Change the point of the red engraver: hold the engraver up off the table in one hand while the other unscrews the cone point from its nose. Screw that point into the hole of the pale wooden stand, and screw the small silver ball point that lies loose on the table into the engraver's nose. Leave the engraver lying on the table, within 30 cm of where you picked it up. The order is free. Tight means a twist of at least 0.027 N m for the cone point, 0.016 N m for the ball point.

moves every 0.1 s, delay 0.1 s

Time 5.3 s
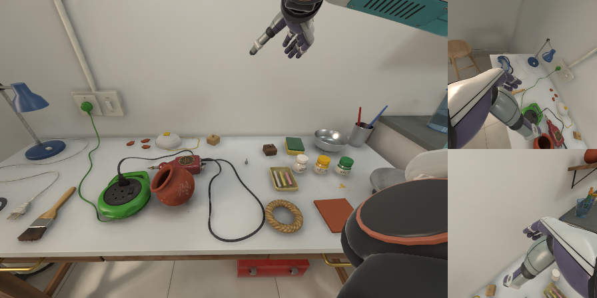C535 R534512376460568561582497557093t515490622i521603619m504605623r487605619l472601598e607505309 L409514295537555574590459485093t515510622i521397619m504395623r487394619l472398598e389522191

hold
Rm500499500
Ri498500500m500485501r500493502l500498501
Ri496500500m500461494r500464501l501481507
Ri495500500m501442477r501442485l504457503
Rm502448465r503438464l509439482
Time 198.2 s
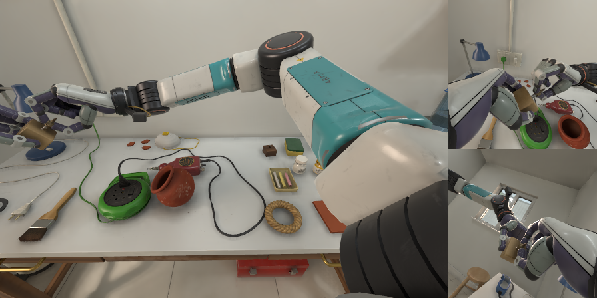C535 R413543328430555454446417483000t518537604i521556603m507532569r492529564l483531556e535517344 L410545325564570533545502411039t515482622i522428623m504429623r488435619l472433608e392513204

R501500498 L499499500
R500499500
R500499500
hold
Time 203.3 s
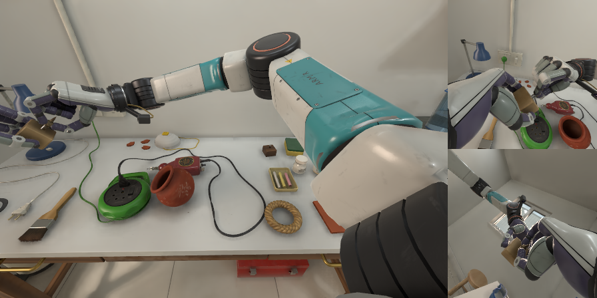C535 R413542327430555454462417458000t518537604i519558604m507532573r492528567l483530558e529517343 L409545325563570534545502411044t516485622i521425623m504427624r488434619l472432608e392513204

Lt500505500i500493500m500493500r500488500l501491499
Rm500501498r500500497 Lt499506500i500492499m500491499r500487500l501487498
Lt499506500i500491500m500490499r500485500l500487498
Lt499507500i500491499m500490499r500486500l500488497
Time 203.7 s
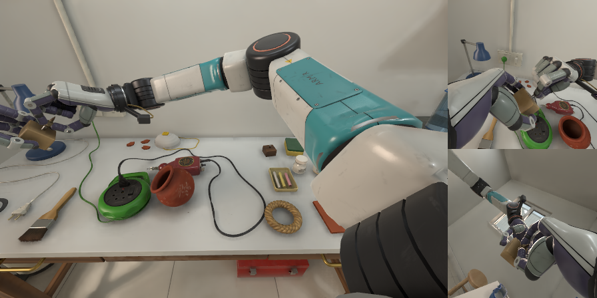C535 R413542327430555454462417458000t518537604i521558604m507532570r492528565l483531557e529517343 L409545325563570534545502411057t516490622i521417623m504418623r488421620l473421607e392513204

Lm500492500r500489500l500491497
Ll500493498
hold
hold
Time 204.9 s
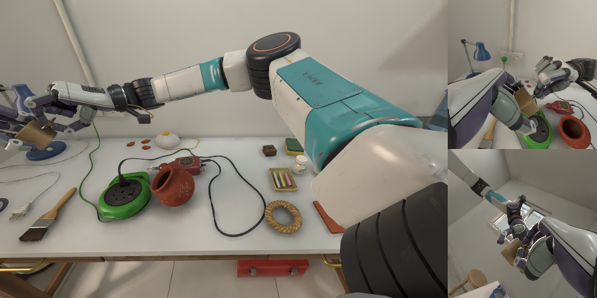C535 R414542327430555454462417459000t518536604i519557604m507533570r492528564l483531556e529517343 L409545325564570533545502411072t515496622i521410623m504409623r488409620l472408603e392513205

L501499499
hold
R500499499 L500499499
hold
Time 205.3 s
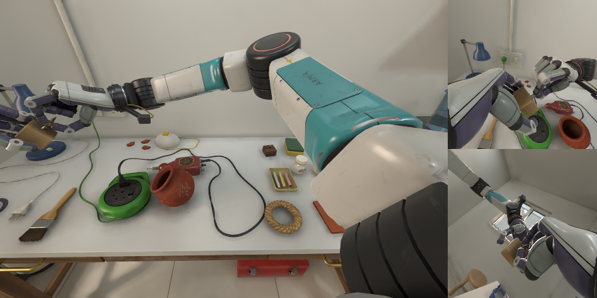C535 R413542327430555454462417459000t518536604i519557604m507533570r492528564l483531556e529517343 L410545325563570533545502411072t515496622i521410623m504409623r488409620l472408603e392513205

L499499500
L496495498
L492490495
L487485492
L484481491
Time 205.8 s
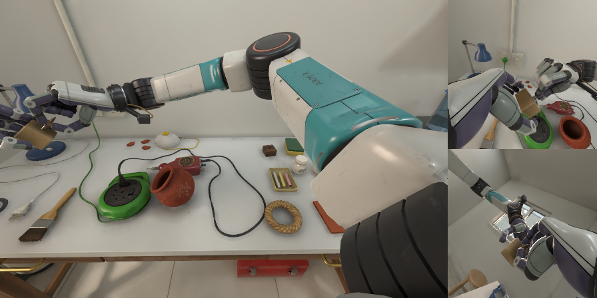C535 R413542327430555454462417459000t518536604i519557604m507533570r492528564l483531556e529517343 L408543324563570534545502411072t515496622i521410623m504409623r488409620l472408603e392513204

L482478490
L481478490
R503500502499502499500 L480478489
R507502505498505498500 L481478489
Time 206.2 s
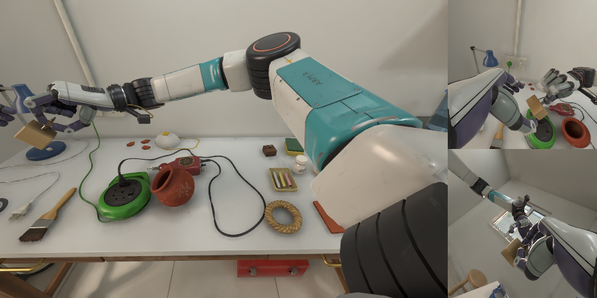C535 R414542327430555454462417459000t518536604i519557604m507533570r492528564l483531556e530517343 L399534319563570534545502411072t515496622i521410623m504409623r488409620l472408603e391512200

R512503509497509497500 L482479490
R515504513496512496500 L484479491
R517505515495514494500 L487484493
R518506516494515493500 L490490495e501495500
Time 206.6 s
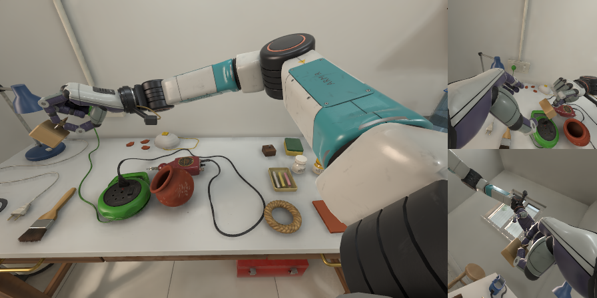C535 R417544332427556461454418468000t518536604i519557604m507533570r492528564l483531556e537518344 L391526315564570534545502411072t515496622i521410623m504409623r488409620l472408603e391511200

R519505516494516494500 L495494496e501495499
R519506516494516494500
R519506517494516494500
R518506517494516493500
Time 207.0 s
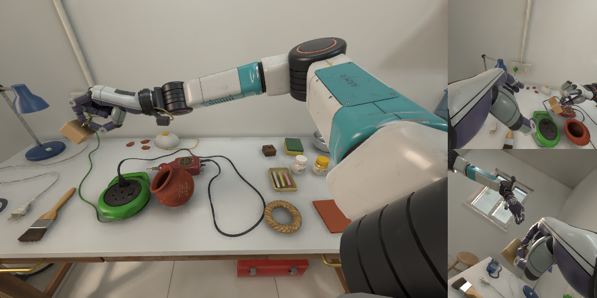C535 R425547339425561473440421488000t518536604i519557604m507533570r492528564l483531556e552519344 L389523314563570534545502411072t515496622i521410623m504409623r488409620l472408603e392509199

R520507516494516493500 L501500500
R520506516495516494500
R519506517495516494500
R517506517494516494500
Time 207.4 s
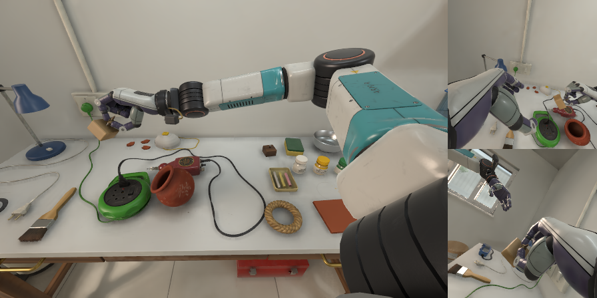C535 R434551347426566486432427511000t518536604i519557604m507533570r492528564l483531556e564523342 L389523314563570534545502411072t515496622i521410623m504409623r488409620l472408603e392509199

R518507516494515493500
R519507517494515493500
R518505517494516494500
R518506517494517494500
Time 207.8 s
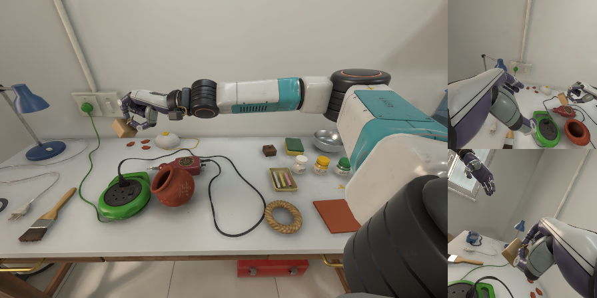C535 R442554356432573496430436534000t518536604i519557604m507533570r492528564l483531556e572531340 L389523314563570533545502411072t515496622i521410623m504409623r488409620l472408603e392509199

R518505517495516493500
R518506517495516493500
R517506517494516494500
R517506517494516494500
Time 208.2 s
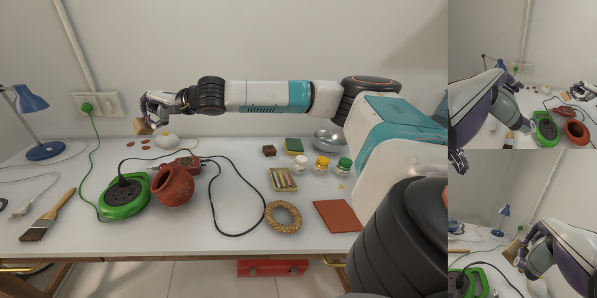C535 R450557364440579506436447556000t518536604i519557604m507533570r492528564l483531556e577533338 L389523314563570533545502411072t515496622i521410623m504409623r488409620l472408603e392509199

R518506517494516493500
R518506517494516493500
R517506517494516493500
R517506517495516493500
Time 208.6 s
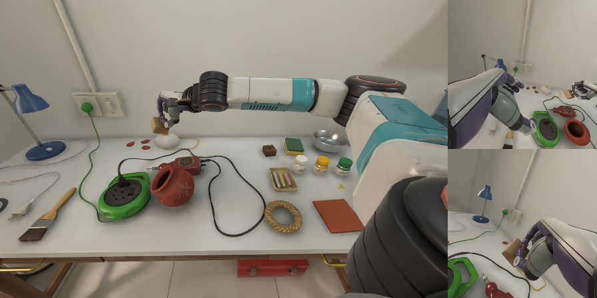C535 R458561372450586512447459575000t518536604i519557604m507533570r492528564l483531556e577533338 L389523314563570534545502411072t515496622i521410623m504409623r488409620l472408603e392509199

R517506517495516493500t499504497i502492494r499501499
R517506518494516493500
R517506518494516493500
R517507518494516494500
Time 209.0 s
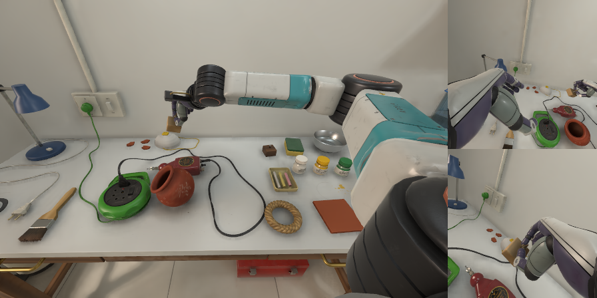C535 R466564380462591514464471589000t518536604i520557603m507533570r492529564l483531556e575533339 L389523314563570534545502411072t515496622i521410623m504409623r488409620l472408603e392509199

R517507517494516494500
R518506518494516493500
R518506518495516493500
R517506518495516493500e486496505
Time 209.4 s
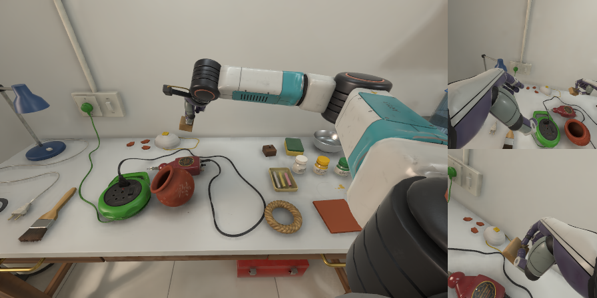C535 R474567388475596513485482597000t518536604i520557603m507533570r492529564l483531556e572532340 L389523314563570534545502411072t515496622i521410623m504409623r488409620l472408603e392509199

R517506519494516493500e485495505
R517506519494516493500
R518507518494516493500
R518508518494516493500
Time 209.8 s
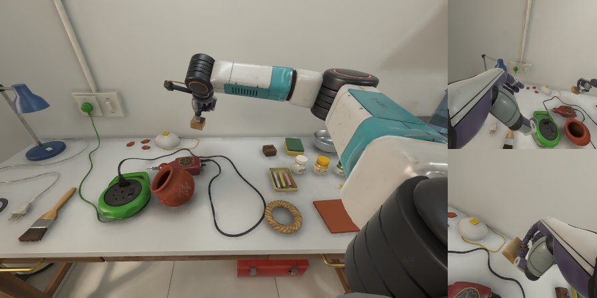C535 R482570396488599509508492599000t518536604i520557603m507533570r492529564l483531556e566531342 L389523314563570534545502411072t515496622i521410623m504409623r488409620l472408603e392509199

R517511520495515493500
R516516522495514494500
R512523522496511495500
R507528520498507497500
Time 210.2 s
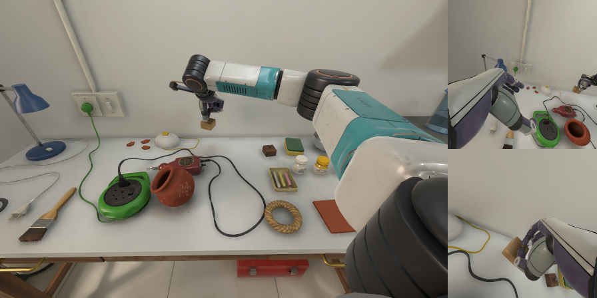C535 R490576405499600502530499595000t518536604i520557603m507533570r492529564l483531556e558532344 L389523314563570534545502411072t515496622i521410623m504409623r488409620l472408603e392509199

R503529518
R502528515e490507502
R500527512501500500500
R500526510t501505497i501493496
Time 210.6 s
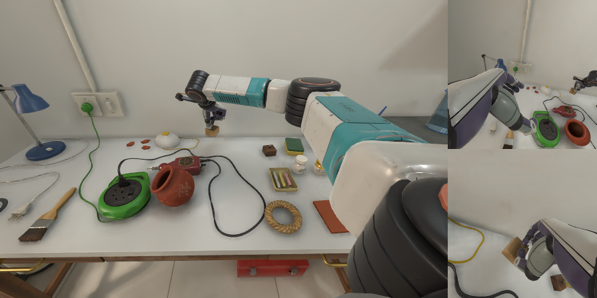C535 R492589413502600499536500593000t518536604i520557603m507533570r492529564l483531556e552536345 L389523314563570534545502411072t515496622i521410623m504409623r488409620l472408603e392509199

R500522506
R501514502
R501506500
L500500500
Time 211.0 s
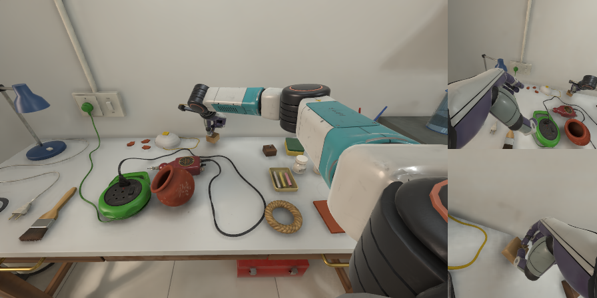C535 R492599416502600500536500593000t518536604i520557603m507533570r492529564l483531556e549539345 L389523314563570534545502411072t515496622i521410623m504409623r488409620l472408603e392509199

R501500500 L500500501
hold
L501499500
hold
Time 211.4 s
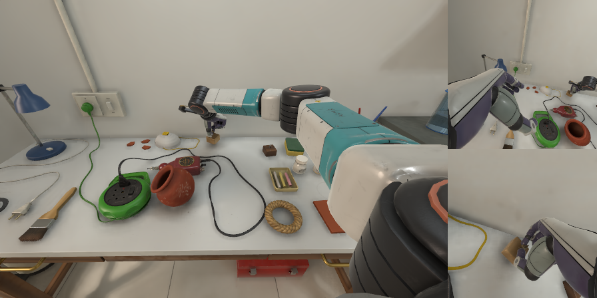C535 R492599416502600500536499593000t518536604i520557603m507533570r492529564l483531556e550540345 L389523314564570533545502411072t515496622i521410623m504409623r488409620l472408603e392509200

R500502499499500500500 L500499498
R500504499498500501500
R500505500497500501500
R500505500497500501500
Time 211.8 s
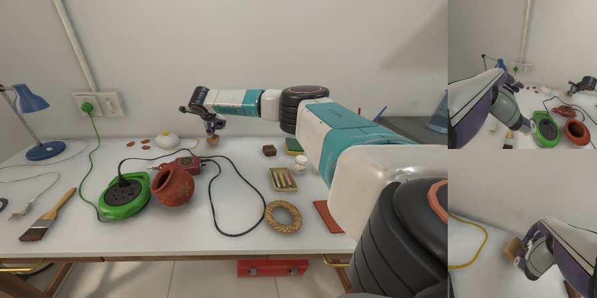C535 R492600416501600498536501593000t518536604i520557603m507533570r492529564l483531556e549540345 L389523314563570533545502411072t515496622i521410623m504409623r488409620l472408603e392509199

R500505499497500501500
R500504500498500501500
R500502500
hold
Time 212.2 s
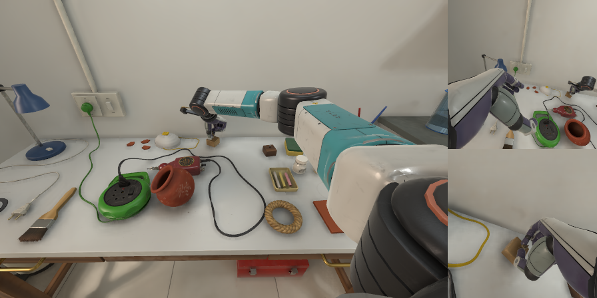C535 R492603416500600494536505593000t518536604i520557603m507533570r492529564l483531556e548541345 L389523314563570534545502411072t515496622i521410623m504409623r488409620l472408603e392509199

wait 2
Rt500503498i500496498r500500499
Rt500500501i500500501r500500499l500500499
Rt500499500i500501500r499500500l499500500
Rr499500500l500500501
Rt500499499i500501499r500500501l501500501
Rt500498500i500501500r501500500l501500500
Rt500494500i500505501m500500501r500500501l501500501
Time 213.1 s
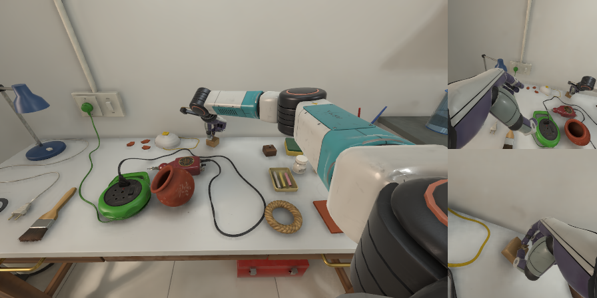C535 R492603416500600494536506593000t518535604i520559604m507533570r492529564l482531557e548541345 L389523314563570534545502411072t515496622i521410623m504409623r488409620l472408603e392509199

Rt499490501i498510502m500501508r500500503l500500506
Ri498510501m499502509r499501509l500499507
Rt499496500i498506501m499502509l500501507
Rt500500499m499503508r499501506l500501504
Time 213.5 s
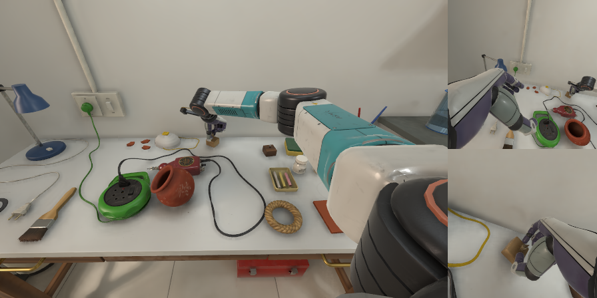C535 R492603416500600494536506593009t517526605i518568605m507533576r492529569l482530561e548541345 L389523314563570534545502411072t515496622i521410623m504409623r488409620l472408603e392509199

Rm500502507r500502505l500501503
Rm500501503r500501503l500501502
Rm500501502r500501503l500501506
Rm500500502
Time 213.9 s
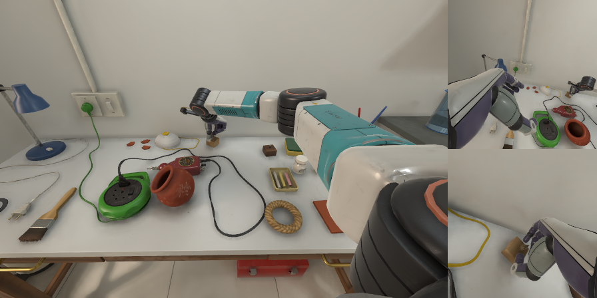C535 R492603416500600494536506593012t517526604i517570606m506536584r491531576l482531565e548541345 L389523314563570534545502411072t515496622i521410623m504409623r488409620l472408603e392509199

hold
Rm500500502
R500495500
R500488500
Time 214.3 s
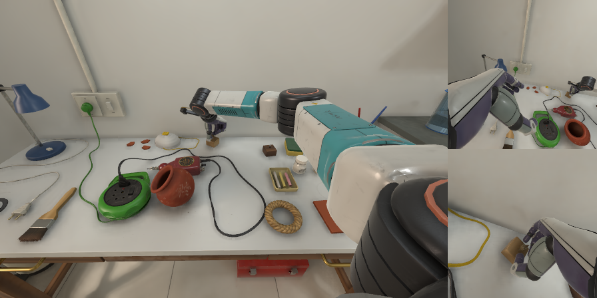C535 R492602416500600494536506593012t517526604i517570606m506536586r491531578l482532570e548541345 L389523314563570533545502411072t515496622i521410623m504409623r488409620l472408603e392509199

R501478500
R501469499
R501463498e504484500
R499460497501498500500e504482501
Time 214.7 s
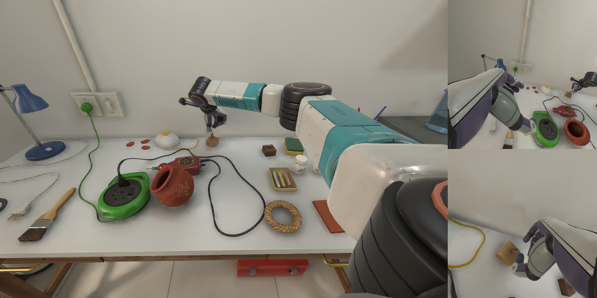C535 R492592416499600494536505593012t517526604i517570606m506536586r491531578l482532570e549538345 L389523314563570533545502411072t515496622i521410623m504409623r488409620l472408603e392509199

R497461491502495500500
R496465483505490500500
R495472477507487500500
R495481474507485500500
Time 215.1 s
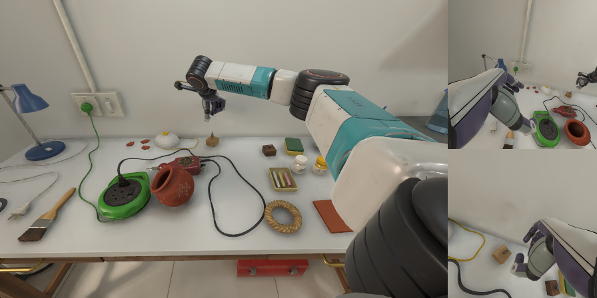C535 R490576411500600500525500597012t517526604i517570606m506536586r491531578l482532570e555532345 L389523314563570534545502411072t515496622i521410623m504409623r488409620l472408603e392509199

R495486473508484501500
R495487473508485501500
R496487473507485500500 L502499500
R496487473507484500500
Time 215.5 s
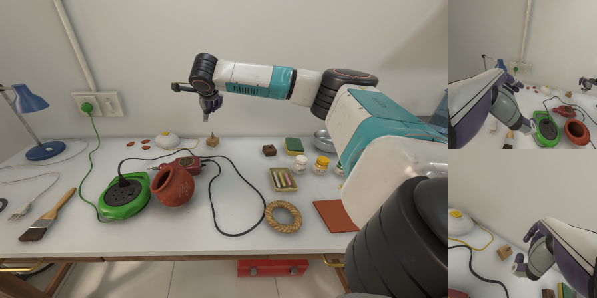C535 R488570399498599512503488599012t517526604i517570606m506536586r491531578l482532570e566531342 L389523314564570533545502411072t515496622i521410623m504409623r488409620l472408603e392509199

R496488473508484501500 L500500500
R496488472508484501500
R495488473507484500500
R495487473507485500500
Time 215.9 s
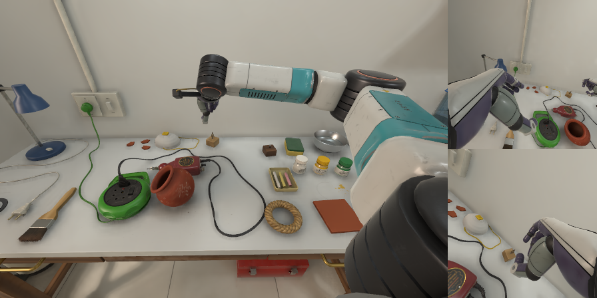C535 R486564388493597524479475595012t517526604i517570606m506536586r491531578l482532570e576531339 L389523314564570533545502411072t515496622i521410623m504409623r488409620l472408603e392509199

R495487473508485501500
R495488473508484501500
R496489475507485500500
R497490478506487500500
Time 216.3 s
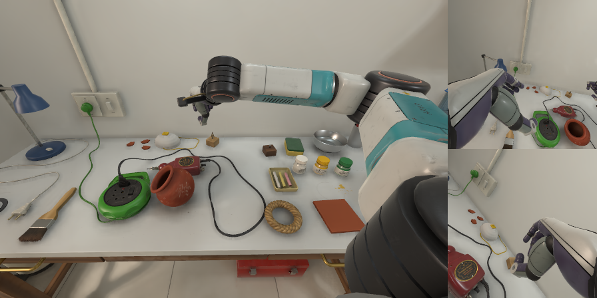C535 R484559376485593533458464583012t517526604i517570606m506536586r491531578l482532570e583531335 L389523314564570533545502411072t515496622i521410623m504409623r488409620l472408603e392509199

R497491483505490501500
R498494488504493501500
R499497493502495500500
hold
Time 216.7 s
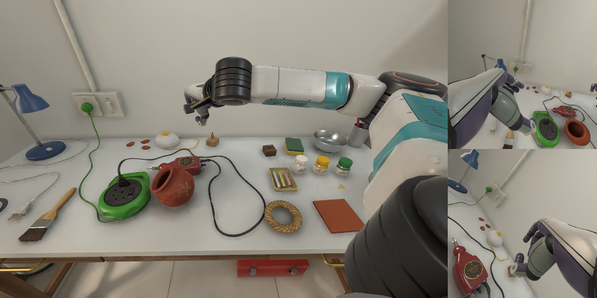C535 R482556370480591537447458574012t517526604i517570606m506536586r491531578l482532570e588531332 L389523314563570533545502411072t515496622i521410623m504409623r488409620l472408603e392509199

R500499499
hold
hold
hold
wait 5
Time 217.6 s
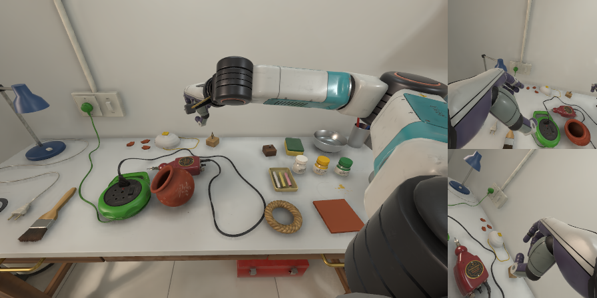C535 R482555369480591537446458573012t517526604i517570606m506536586r491531578l482532570e588531332 L389523314563570534545502411072t515496622i521410623m504409623r488409620l472408603e392509199

hold
hold
hold
L500500500
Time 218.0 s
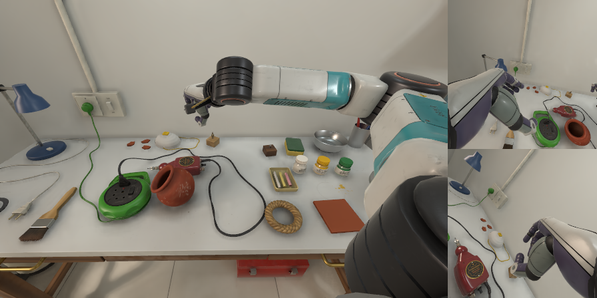C535 R482555369480591537446458573012t517526604i517570606m506536586r491531578l482532570e588531332 L389523314563570534545502411072t515496622i521410623m504409623r488409620l472408603e392509199

L501500501
hold
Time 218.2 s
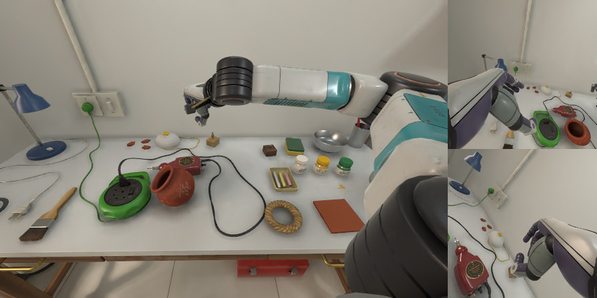C535 R483555369480591537446458573012t517526604i517570606m506536586r491531578l482532570e589531332 L389523314563570533545502411072t515496622i521410623m504409623r488409620l472408603e392509199

hold
hold
L500499499
L500499498
hold
hold
L500499500
done
